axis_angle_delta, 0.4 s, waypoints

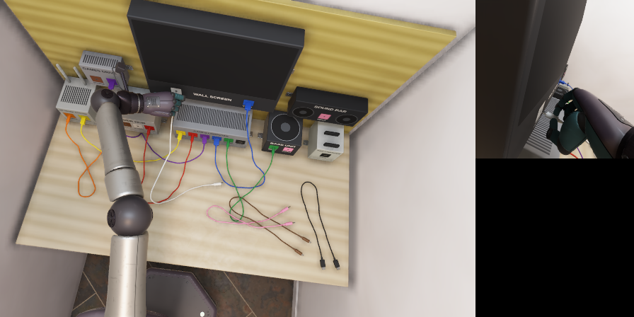R 805 10 211, 41 -36 -84, 2 -92 40, 0, tips 19 37 106, 19 56 108, 7 45 62, -10 43 55, -22 42 50. Base. Camera 309 -151 1158, 33 -6 -94, 11 -99 11

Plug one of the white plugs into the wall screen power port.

position: 0.3 0.0 0.0; rotation: -0.25 -0.83 0.49 0.1; thumb: 0.1 0.8 -0.4; index: 0.1 -0.8 -0.4; middle: 0.0 -0.1 0.1; ring: 0.0 0.0 0.0; little: 0.0 0.0 0.0
base: 0.0 0.0 0.0
